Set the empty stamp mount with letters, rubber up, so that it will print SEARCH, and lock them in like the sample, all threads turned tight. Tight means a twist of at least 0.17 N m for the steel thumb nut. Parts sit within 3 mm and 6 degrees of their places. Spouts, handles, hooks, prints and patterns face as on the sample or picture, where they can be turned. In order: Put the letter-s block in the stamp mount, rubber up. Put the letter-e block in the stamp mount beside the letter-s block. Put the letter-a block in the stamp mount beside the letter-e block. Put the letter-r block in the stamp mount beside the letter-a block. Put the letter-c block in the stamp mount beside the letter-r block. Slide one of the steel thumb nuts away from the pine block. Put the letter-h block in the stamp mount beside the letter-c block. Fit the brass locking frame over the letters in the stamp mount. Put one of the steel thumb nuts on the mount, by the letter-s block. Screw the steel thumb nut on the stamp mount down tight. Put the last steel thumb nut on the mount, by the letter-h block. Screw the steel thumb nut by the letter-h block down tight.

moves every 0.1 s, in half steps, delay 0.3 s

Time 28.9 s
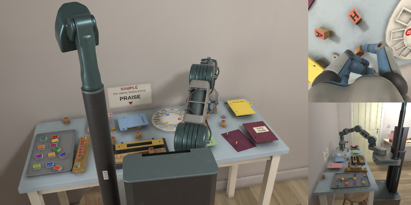C531 R558721589500600500453500588000t500522629i525500658m500483595r475500658e539634523

Ri497500500r503500500
hold
Ri497500500r503500500
Ri497500500r503500500
Rr503500500
Ri497500500
Rr503500500
hold
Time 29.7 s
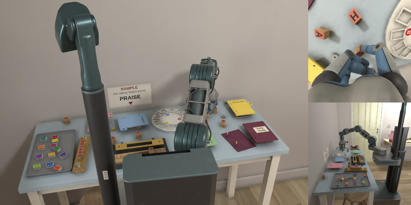C531 R558721589500600500453500588000t500522629i519500658m500483595r481500658e539634523

R500500500i496500499r504500499
Ri495500499r506500498
R500496500i494500498r507500497
R500488500
R498468500e502494490
R497444497500498500500
R487436485500492500500
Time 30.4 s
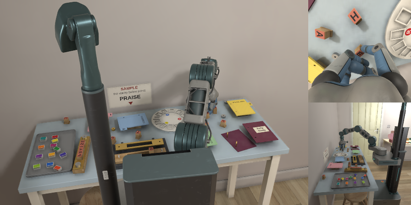C531 R558720589500600500453500588000t500522629i519500659m500483595r482500659e539634522

R467444466500484500500
R441462443500476500500
R425480423500468500500
R413494413498462500500
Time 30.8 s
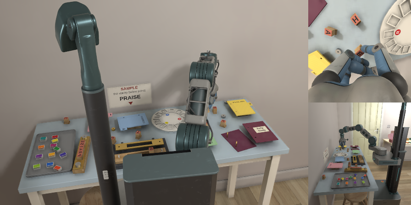C531 R554708585500600500448500585000t500522629i519500659m500483595r482500659e537627517

R410500410498460502500
R408500409498458502500
R410500410498458502500
R410500410498460502500
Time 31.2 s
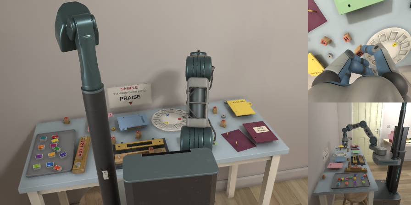C531 R539705570501600501430500572000t500522629i519500659m500483595r482500659e532617505

R409500412500460502500
R407500411500460502500
R408500409498460500500
R407500411498458500500
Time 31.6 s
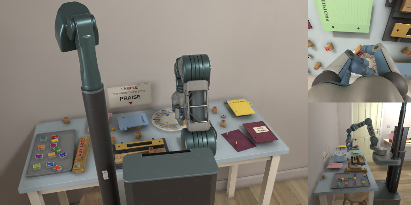C531 R520705551500600500412500548000t500522629i519500659m500483595r482500659e527609489

R407500411498458502500
R407500411498460502500
R407498411498460502500
R416500419498464502500
